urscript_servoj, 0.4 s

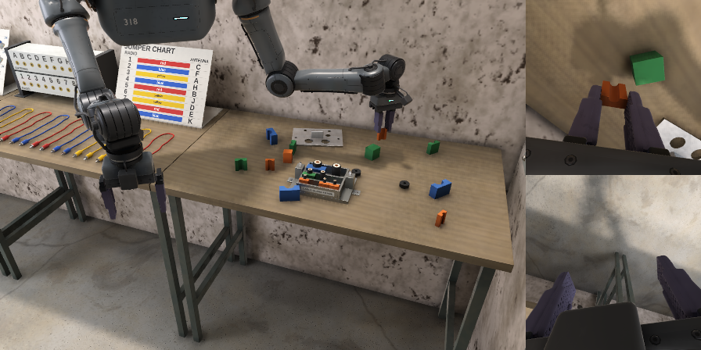R joints 31 -11 -12 81 -7 -114 22, 564 -80 212, 0 0 -100, 0 -100 0, 94. L joints -7 16 62 91 50 -107 74, 126 684 95, 0 1 -100, 9 -100 -1, 28. Torso joints 663. Base. Camera 1351 55 775, -83 14 -55, 19 98 -3
servoj([0.5343, -0.1839, -0.2122, 1.4193, -0.1162, -1.9827, 0.3827]) # right
rq_move(0) # right
servoj([-0.1161, 0.2712, 1.0848, 1.5798, 0.8746, -1.8630, 1.2886]) # left
rq_move(179) # left
set_torso([0.663])
set_base([0.000, 0.000, 0.0000])

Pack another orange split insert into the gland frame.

servoj([-0.2374, 0.1887, 0.8903, 1.8533, 0.8589, -1.9754, 1.3649]) # left
rq_move(255) # left
set_base([0.000, 0.000, -0.0003])
